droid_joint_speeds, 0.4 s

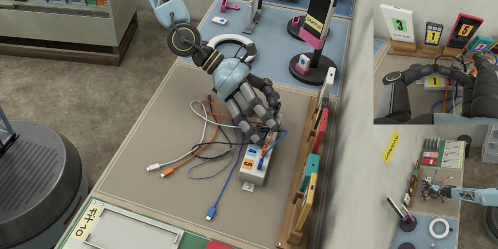R joints -42 73 -46 92 11 -26 123, 1001 94 64, 89 -16 -43, -9 -98 17, 9, tips 0 -18 159, 30 95 177, 0 14 161, -30 95 176. Torso joints 521. Camera 1022 -598 721, -23 64 -73, 94 33 -1

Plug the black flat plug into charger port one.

[-0.02, 0.03, -0.03, 0.00, -0.03, 0.00, 0.06, 1.00, 0.000, 0.000, 0.000, 0.000, 0.000, 0.000, 0.000, 0.000, 0.000, 0.000, 0.000, 0.000, 0.000]
